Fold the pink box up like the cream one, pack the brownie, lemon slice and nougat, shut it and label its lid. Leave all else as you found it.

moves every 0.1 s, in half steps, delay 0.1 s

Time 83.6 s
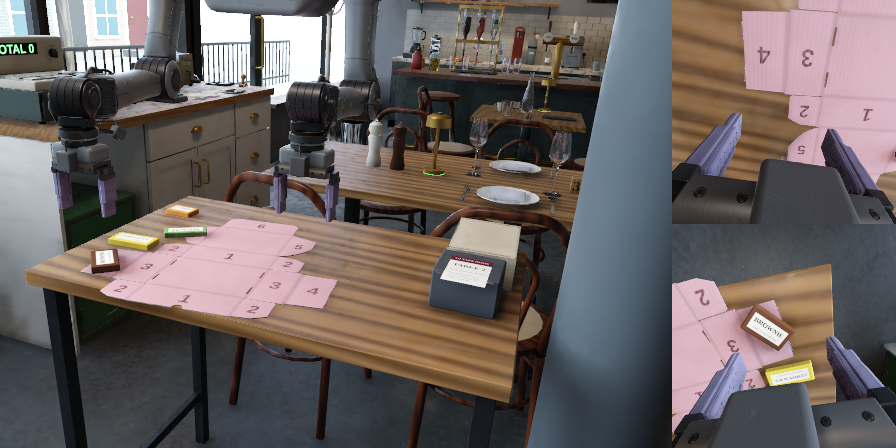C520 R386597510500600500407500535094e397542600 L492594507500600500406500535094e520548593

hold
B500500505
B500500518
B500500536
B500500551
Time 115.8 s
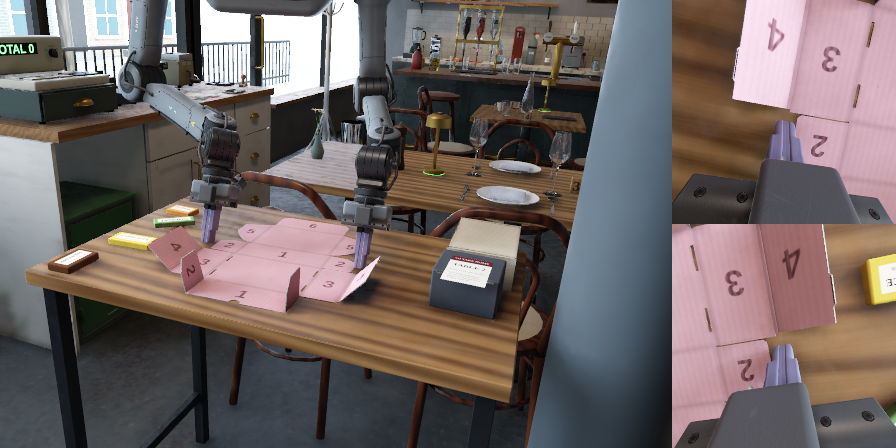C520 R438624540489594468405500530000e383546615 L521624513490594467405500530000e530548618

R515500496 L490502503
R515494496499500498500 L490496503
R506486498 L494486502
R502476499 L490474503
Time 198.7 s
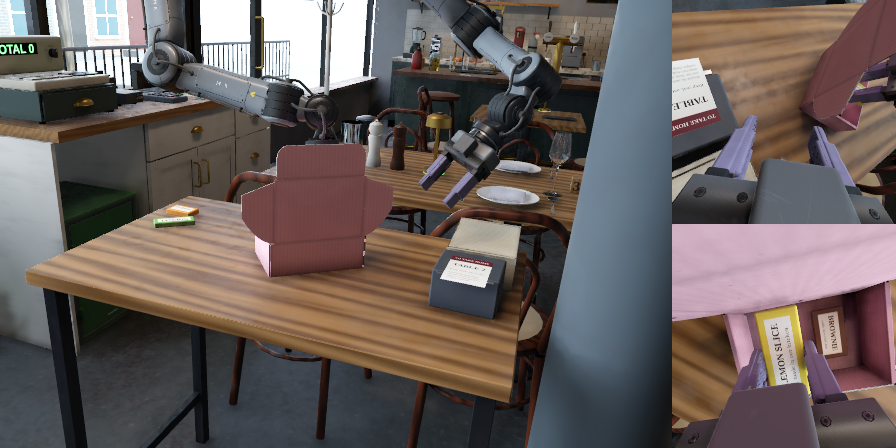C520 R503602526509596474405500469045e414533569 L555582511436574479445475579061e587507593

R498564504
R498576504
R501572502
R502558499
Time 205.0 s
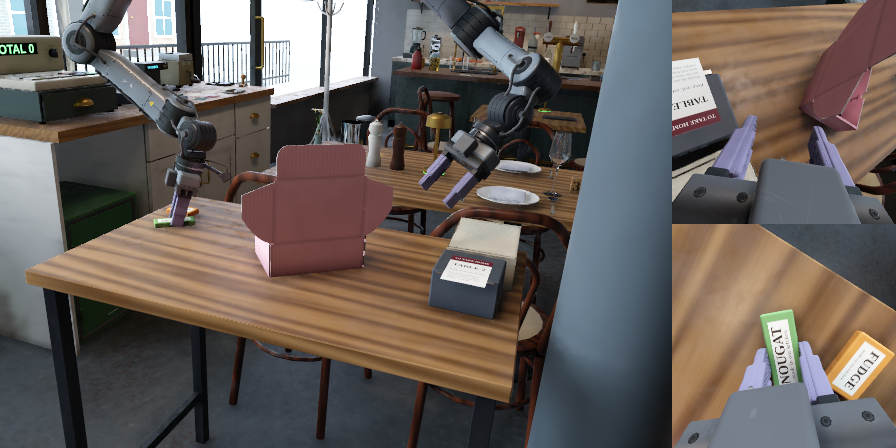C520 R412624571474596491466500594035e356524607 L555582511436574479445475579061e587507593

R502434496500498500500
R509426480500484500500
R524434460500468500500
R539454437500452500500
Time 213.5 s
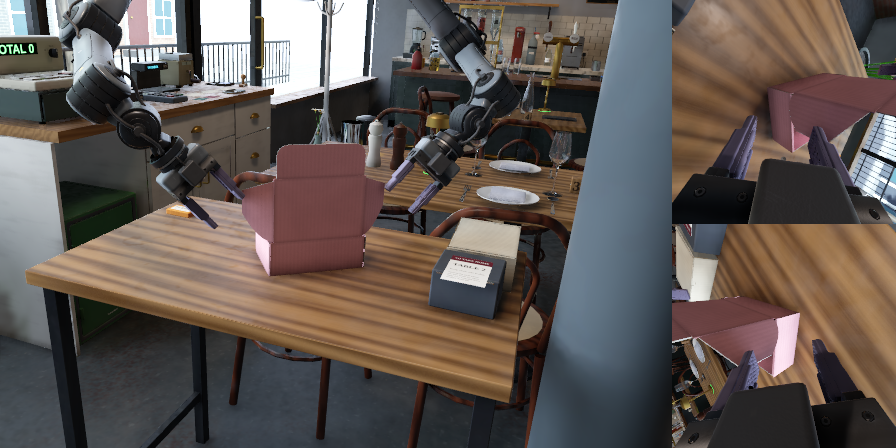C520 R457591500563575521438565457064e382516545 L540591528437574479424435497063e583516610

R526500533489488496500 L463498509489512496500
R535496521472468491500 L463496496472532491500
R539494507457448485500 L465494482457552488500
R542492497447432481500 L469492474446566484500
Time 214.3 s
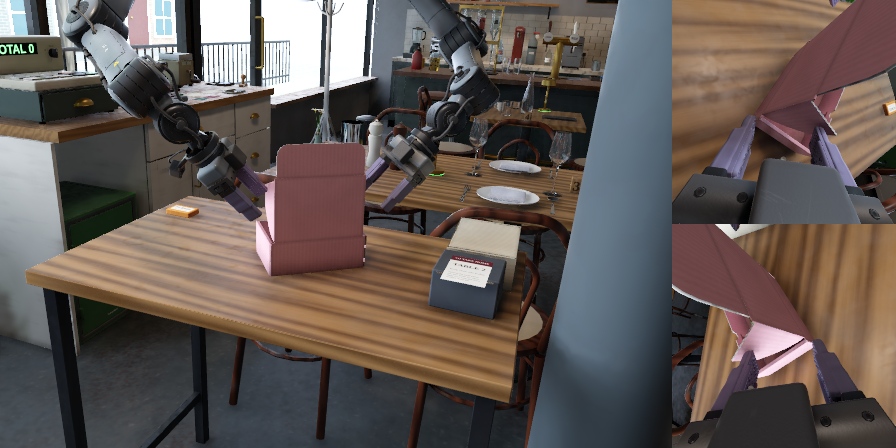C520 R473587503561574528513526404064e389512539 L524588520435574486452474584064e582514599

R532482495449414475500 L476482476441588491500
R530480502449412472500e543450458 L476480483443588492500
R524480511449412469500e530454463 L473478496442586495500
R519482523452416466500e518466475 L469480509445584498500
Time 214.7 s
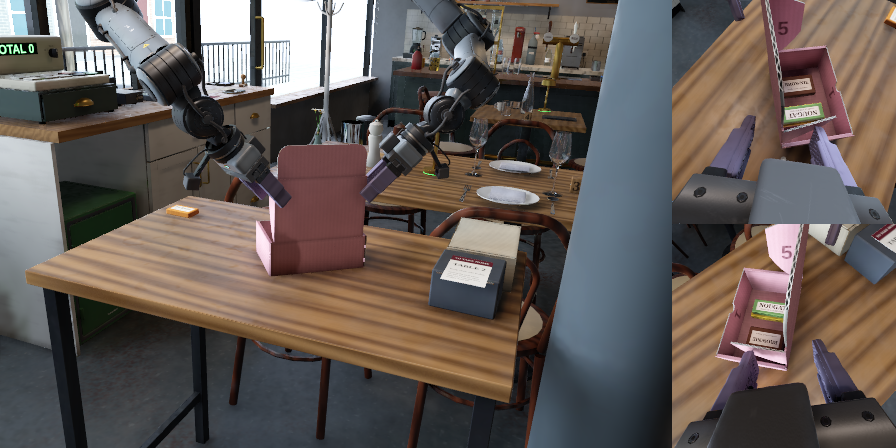C520 R479584503556574537566488426064e397504531 L520584516433574496507512599064e581510589

R507496538470444478500e496490495 L472496525462558500500
R496512539488478492500e476512509 L479512535
R487526541 L487528541
R487532538 L487532538
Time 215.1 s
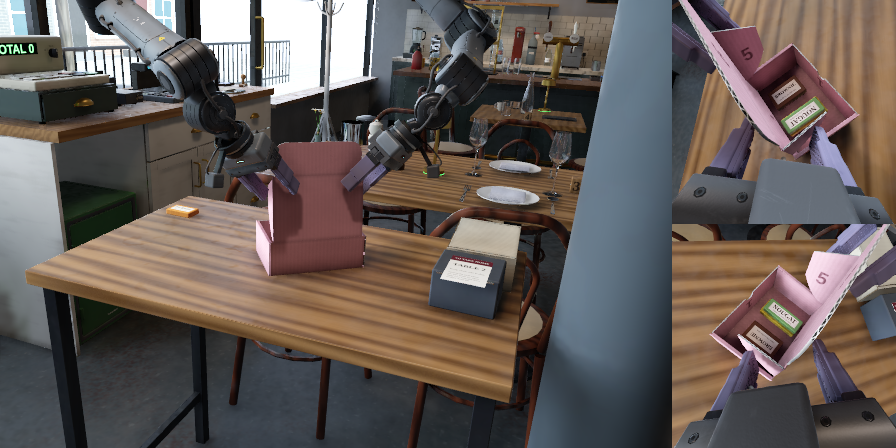C520 R479585512552575542583467456064e395502530 L514585523433574502540533586064e582510588

R491536533 L489536532500500500500
R491540530 L489540532
R491544528 L490546529500500500497
R492546522 L492548525500500500496
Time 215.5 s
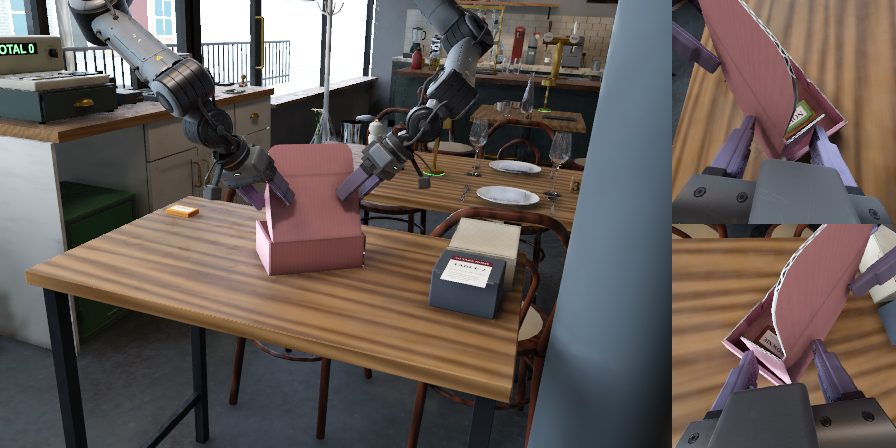C520 R477594518552575542583467455064e393507534 L512593530433574502539534585064e581513592

R493544513 L497546515
R497542505 L502546506502500499508
R498530501 L501532502
hold
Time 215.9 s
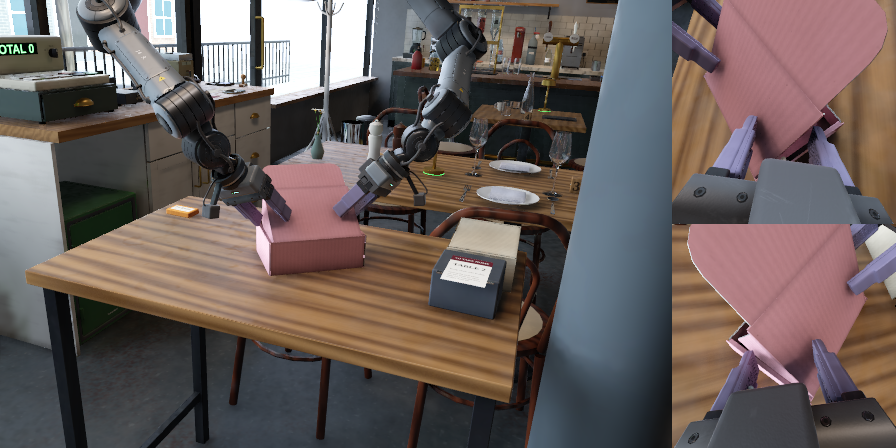C520 R476602520552574542583467455064e395509535 L512602532432574502540534585060e579515593

hold
hold
hold
hold
R479478496 L521480504503496500500
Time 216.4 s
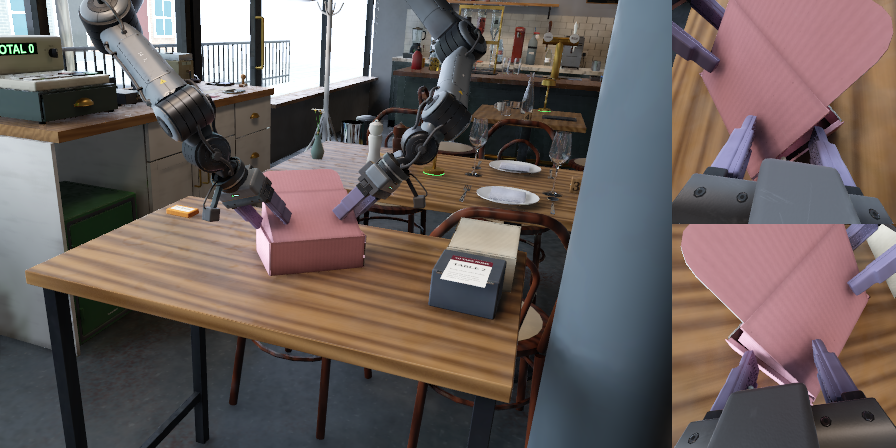C520 R476602520552575541583467455064e396510535 L512602532433574502540534585062e578515592

R457456494504506502516 L542460505508490501516
R438442503512520506500 L555456495522476505500
R431436517520532509526 L555462482537460511528
R436434529526540513500 L551468477544454513500
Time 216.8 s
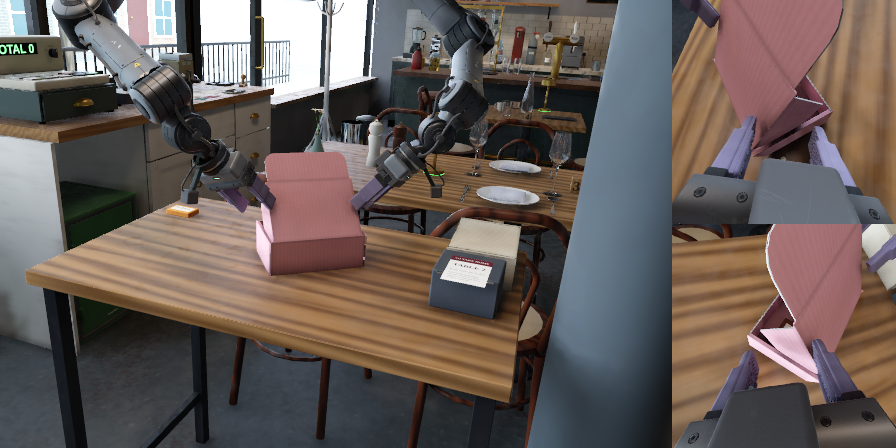C520 R466592521554574540579472445071e384508537 L521595532430572501527524593066e583512595

R452434533528546516500 L544474472546452512500
R476438537532550518500 L522488467546452512500
R497440541534552516500 L497502464544454513500
R504440543534554516500 L484508461543454512500e476508473
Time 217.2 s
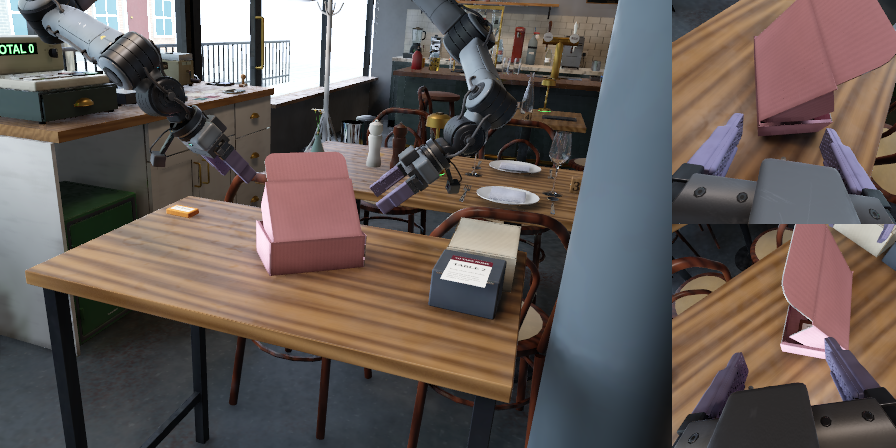C520 R458576529559572535552499414090e361507548 L528591524423563498486486598090e581512591

R504440540532554518500 L483510460543452512500e477508475
R506442539533554519500 L485510459543452512500e472514479
R511444540534554516500 L480510462544452513500
R541458539531550516500 L466516474546452512500
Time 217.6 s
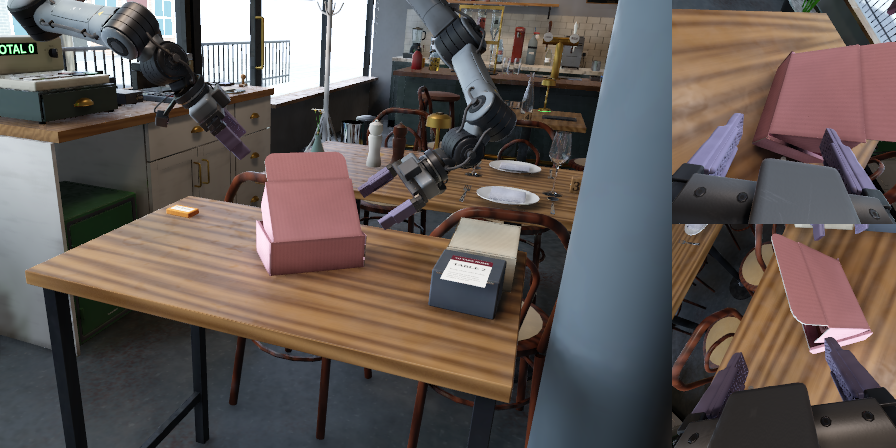C520 R459565537562573529517523404090e354506554 L524593516419558490459457581090e576514587

R573474539530546515500 L447526489544454510500
R594484537526542513500 L441528496539460510500
R597490535524540514500 L444524501530466509500
R598490532523538512500 L466512502517480505500
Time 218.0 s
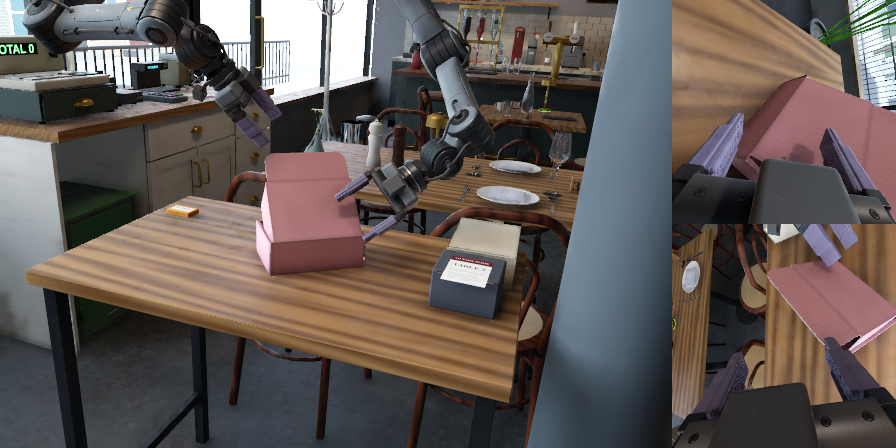C520 R475560545562575522481543412090e361512555 L513598514419556482443432547090e569520589

R598490532523538512500
R598488532523538512500 L502500499
R593488530523536512500
R579492528520532509500
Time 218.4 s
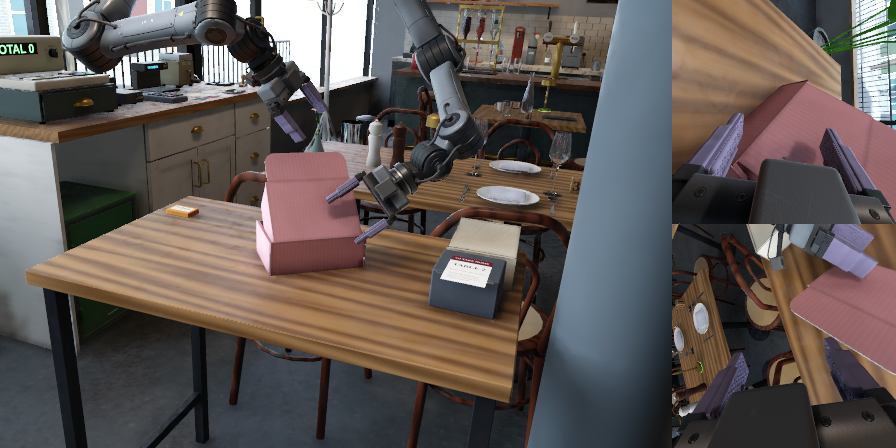C520 R496557552561577518453553430090e381520551 L510599514420556480441430540090e567523592

R563494521515526509500
R534496511508514504500
R510498502503504500500
hold
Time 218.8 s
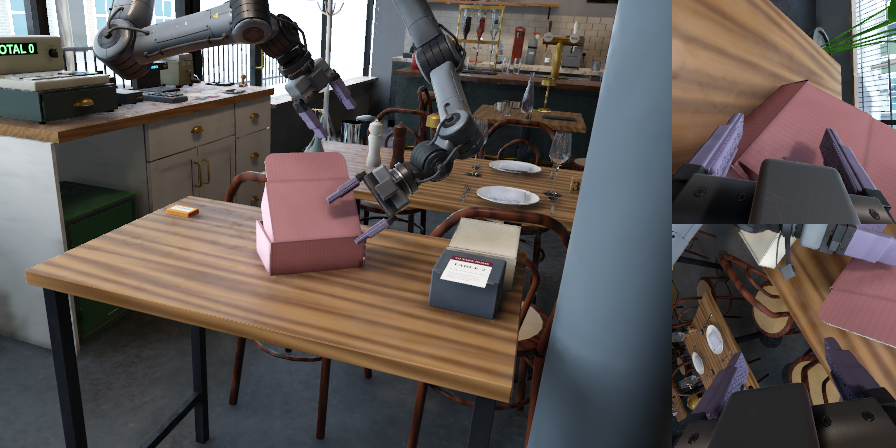C520 R508556556560579516440557443090e396523550 L511599514420556480441430540090e567523592

hold
R506518488 L499508508510492502500
R510536477 L498514517519486505500
R506534485497498500500 L498512514
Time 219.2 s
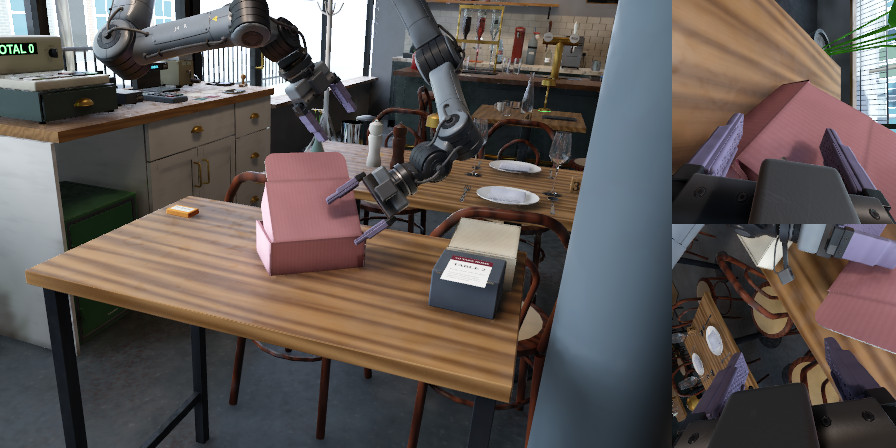C520 R508560554560579516440557443090e396524551 L510600516419556480441426532090e566524593

R500524497493494498500
R492522512478482495500 L502500499500500500500
R483526527460466491500
R478530530451460490500e449502516
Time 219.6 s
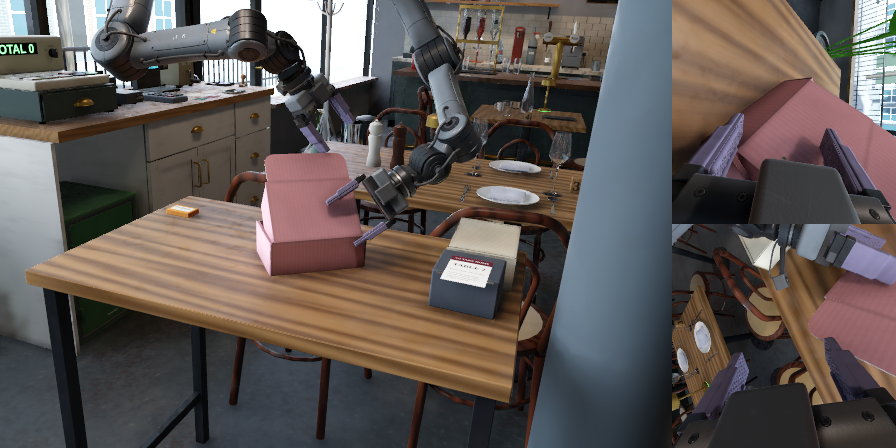C520 R508564555560579513448551431090e394524553 L510601516419556479441425530090e566524594

R480532526453462489500
R485532520464474493500
R488534514473484496500
R492538512479488496500
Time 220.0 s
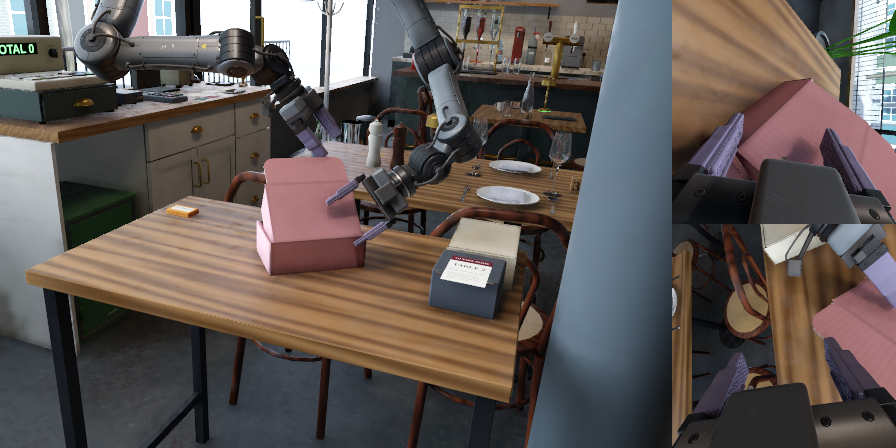C520 R504572561564577502472526408090e382525558 L510601516420556479441426531090e566524594

R493544511482490497500
R494548505482492497500 L498500504503500500500
R496550498482494497500
R499548493489496499500
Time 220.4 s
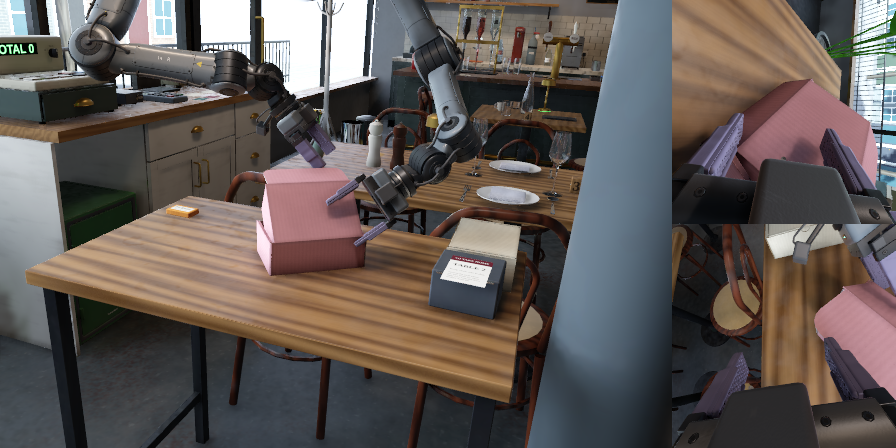C520 R502582563566575496479513403090e378526562 L510601516420556479440426530090e566524594

R502544490
R506540482
R508536481
R508530478
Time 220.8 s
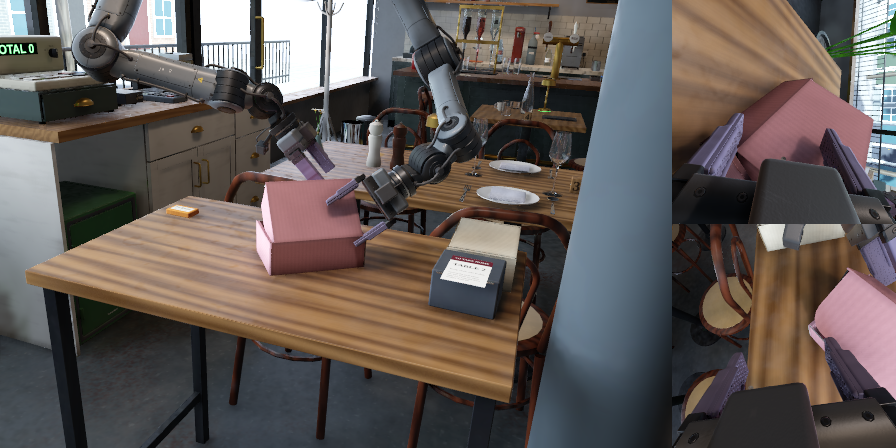C520 R503590560566575495480512403090e379527563 L510601516420556480440426530090e566524594

R507524477e514498489
R506518479
R505512483
R502508493
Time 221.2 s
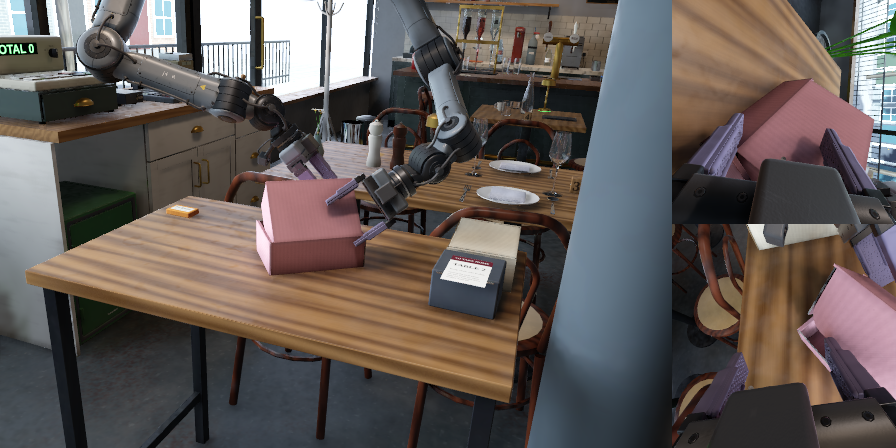C520 R504595556566575495480512403090e382527561 L510601516420556480441425530090e566524594

hold
hold
hold
R500508503 L498502501494502499500
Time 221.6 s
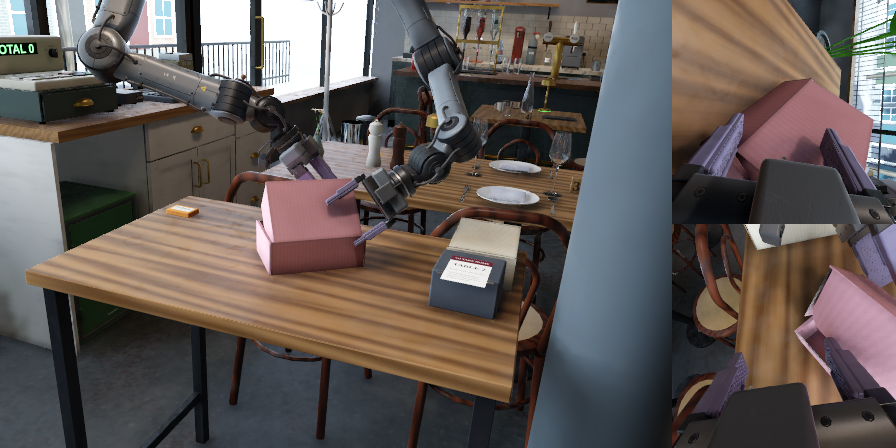C520 R504595555566575495480512403090e383527561 L510601516420556480441425530090e566524594

R499514506 L498504504490506498500
R498518507500498500500 L499506506490508498500
R498520507 L498506504489508496500
R499520506 L494508505485510497500
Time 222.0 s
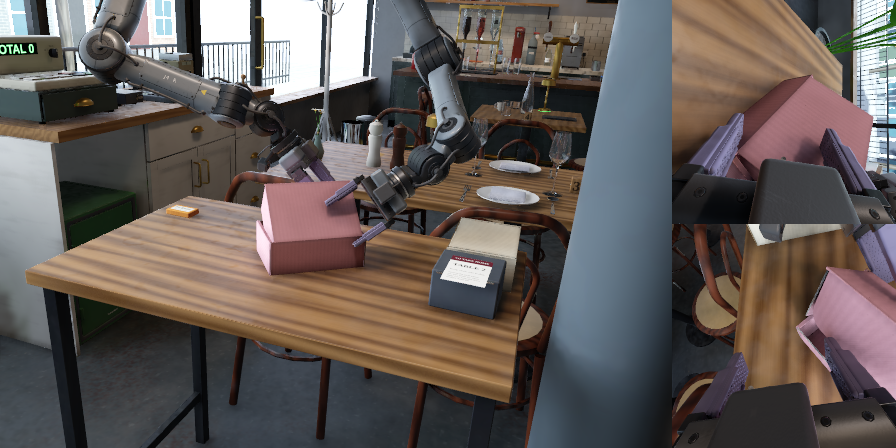C520 R504598556566575496481512403090e383528562 L510602517420556480441429538090e566524594

R499516506 L493512508482512497500
R498510507 L493516508481512495500
R496502511 L492520509481514495500
R492480522 L491518508479516494500
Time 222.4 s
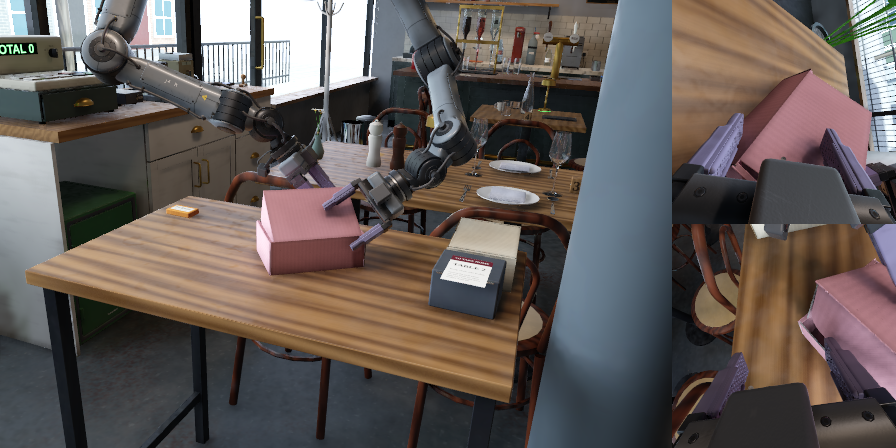C520 R503601558566575496481512403090e383529564 L508605518419555479443438554090e566524594

R484454525500502497487 L493514503477516493500
R462446513507512492500 L493510501475518492500
R435450493513522487470e419474517 L491506502472518491500
R419462473517528483500e407464521 L487492503467522491500
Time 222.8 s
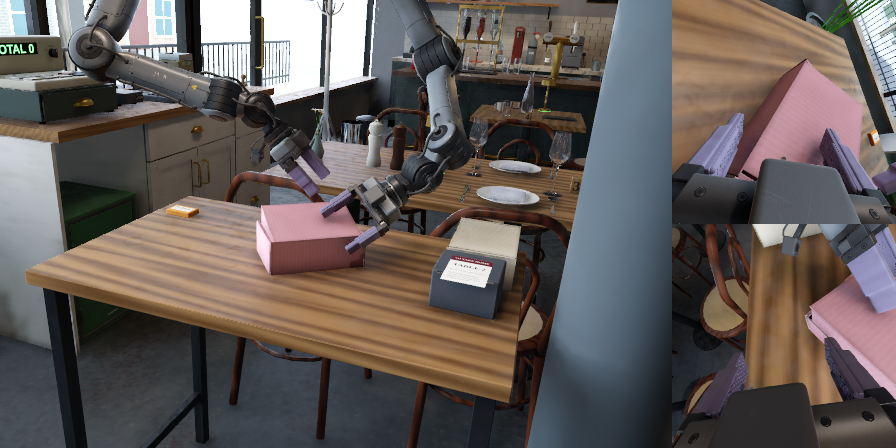C520 R498592561569573494475516404085e376527566 L507606518419556479448450569090e566524593

R413472459519532479465e406460527 L485478510461528490500
R412476455520534477500e411456530 L484470513457530488500
R413476452520536477481 L486468511457528488500
R420478449522536477500 L483468511458528490500
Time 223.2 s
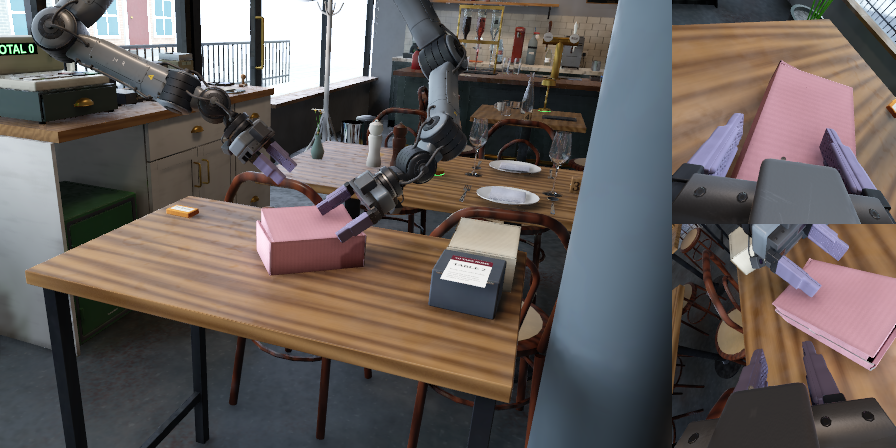C520 R476585551577562485455537419030e351516573 L503601521420556479464482591090e571523598

R432480444522536477500 L483472514460528491500
R459484436521538475500 L484484525468524492500
R480488431521540475500 L483498537478516495500
R491490428524540476500 L488518530489508499500
